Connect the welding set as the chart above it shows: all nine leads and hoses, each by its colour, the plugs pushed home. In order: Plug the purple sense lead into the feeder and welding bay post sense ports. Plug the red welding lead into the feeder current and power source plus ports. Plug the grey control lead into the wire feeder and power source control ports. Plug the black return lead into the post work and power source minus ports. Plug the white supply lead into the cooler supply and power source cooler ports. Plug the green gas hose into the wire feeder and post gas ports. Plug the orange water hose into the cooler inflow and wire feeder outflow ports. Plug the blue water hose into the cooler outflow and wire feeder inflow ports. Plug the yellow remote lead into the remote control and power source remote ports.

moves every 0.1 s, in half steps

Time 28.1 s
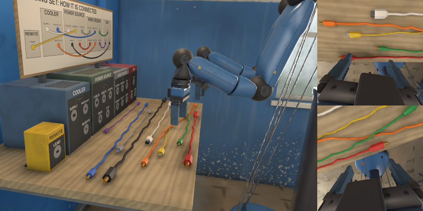C516 R559578582500600500537500593094e635544588 L522578481500600500537500593094e598545488

hold
E491503
E472508
E453513
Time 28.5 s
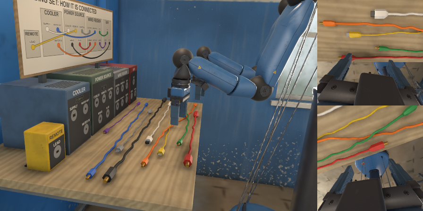C516 R559578582500600500537500593094e635544588 L522578481500600500537500593094e598545488

E451514
E466510
hold
hold
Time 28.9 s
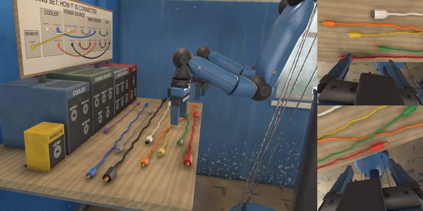C516 R559578582500600500537500593094e635544588 L522578481500600500537500593094e598545488

hold
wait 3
R500500504501504502460 L500500504501498502460
R499502509501508502460 L497502508501494502460
R497504514502514504460 L495504515503490503460
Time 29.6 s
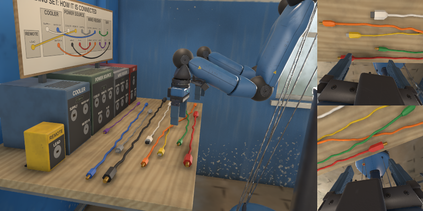C516 R559578583499600500540500592089e635544588 L522578481499600500535500594094e598545488

R496506521503518507460 L494504522505486507500
R495506530504526509460 L492506529506480510500
R495508535504532509469 L490508534506476510460
R493508535506532510500 L489508537507474512463
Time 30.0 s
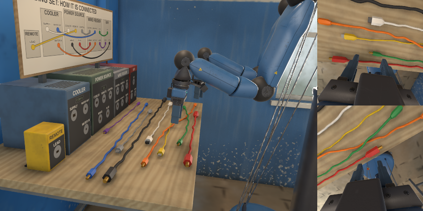C516 R558580589494600503557501582031e638545589 L520580488493600504521498598051e600545489

R494508537506532510500 L489508537507474512500
R495510536506534510500 L489508537505476513500
R494510537508534510500 L489508537505474513500
R494508537510534509500 L489508537505474513500
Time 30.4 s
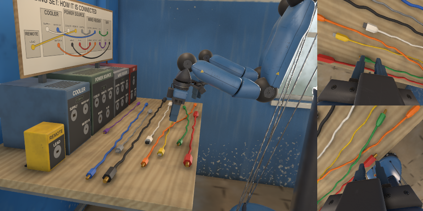C516 R556582598488599511576502565029e640545590 L517582496482598506501494600029e605546490

R494508537509534507500 L488508535503474514500
R495510536509532507500 L488508535503472514500
R494510537509532507500 L489508537503472512500
R495508535511534506500 L490508534501468513500
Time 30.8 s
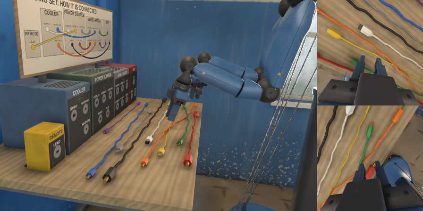C516 R555585606487597522590503544029e640545591 L514584504471596503481491598029e608547492

R495508535510532504500 L490508534501466513500
R494508533510530504500 L490508534500466511500
R494506533510530504500 L491508532499466509500
R496506532510530504500 L491508530499464509500
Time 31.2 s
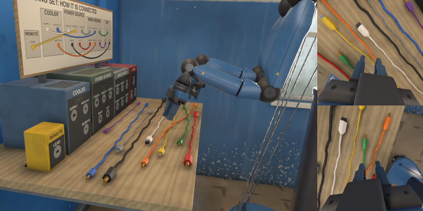C516 R553586614490594532598503521029e638545591 L512586511464593494456489589029e609547494

R496508532510530503500 L491508530499464509500
R495510530509528501500 L491508532497466510500
R495512530511528500500 L492512529497466510500
R497516529511528500500 L494516528497464508500
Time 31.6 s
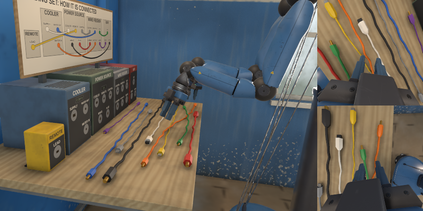C516 R552588620496592540600504501029e633543592 L510588517461590483437487577029e606546498

R496518528509526501500 L493516526496464506500
R495518526509524501500 L493518526496466506500
R497518525509524501500 L493518526496466506500
R498516520506520500500 L494516522496470506500
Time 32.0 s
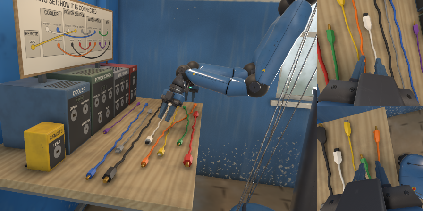C516 R551593627506588547598505479029e627541593 L509592524463587468417485555029e600544504

R499514518506516500500 L496514517496476506500
R498510512504512500500 L498510512497484503500
R500504506502508499500 L500504506498490501500
L502500504
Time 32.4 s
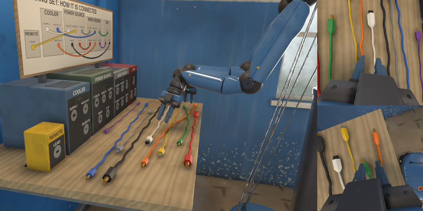C516 R551596629511587549595505470029e624539594 L508595527466585461411484543029e596542508

hold
R500500500 L500500500
hold
hold
B502500501
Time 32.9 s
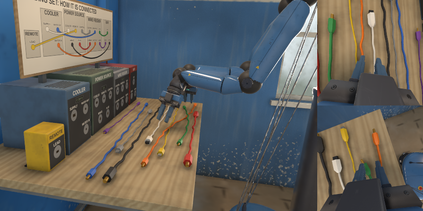C516 R551596630511587549595505470029e624539594 L508595527466585461411484543029e595542508

B506499502
B510499504
B514498506
B518498507
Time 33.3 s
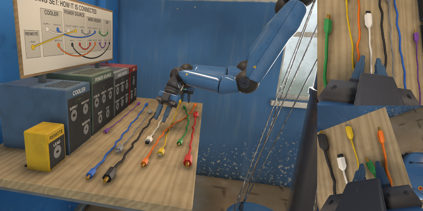C516 R545595630510587549596505471029e619539595 L504595527466585460410484542029e592542509

B521497508
B524497510
B526496511
B529496512
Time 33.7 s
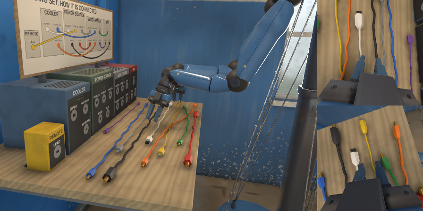C516 R532595632509587549596505474029e608539599 L494595528468585459409484539029e584542512

B531496513
B532496514
B533496514
B534496514
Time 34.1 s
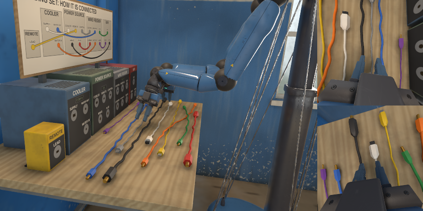C516 R515596633507587550597505478029e593539604 L481595528470585458408484535029e572542516

B535496514
B534496514
B534496514
B532496513
